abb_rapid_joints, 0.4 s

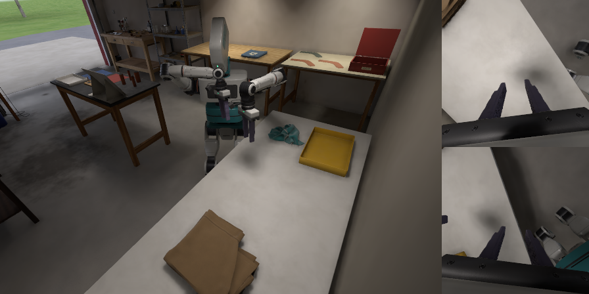R joints 129 13 -94 104 -64 79 -32, 365 41 220, 20 13 -97, -82 -51 -24, 50. L joints 123 21 -114 63 -64 93 -22, 574 181 221, 9 5 -99, -85 -52 -10, 46. Torso joints 262. Base. Camera 1504 164 872, -79 -11 -61, -10 99 -5
T_ROB_R: MoveAbsJ [128.7,13.1,-93.6,104.2,-63.9,79.1,-31.6], vmax, fine, tool0;
T_ROB_R: g_MoveTo 50.1;
T_ROB_L: MoveAbsJ [122.9,20.7,-113.8,62.9,-63.6,92.7,-22.0], vmax, fine, tool0;
T_ROB_L: g_MoveTo 46.4;
Set_torso [262.4];
Set_base [0.0,0.0,0.0];

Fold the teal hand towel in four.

T_ROB_R: MoveAbsJ [128.7,13.1,-93.6,104.3,-64.0,79.0,-31.6], vmax, fine, tool0;
T_ROB_L: MoveAbsJ [123.0,20.6,-113.8,62.9,-63.7,92.8,-21.9], vmax, fine, tool0;
Set_base [0.0,0.0,14.3];
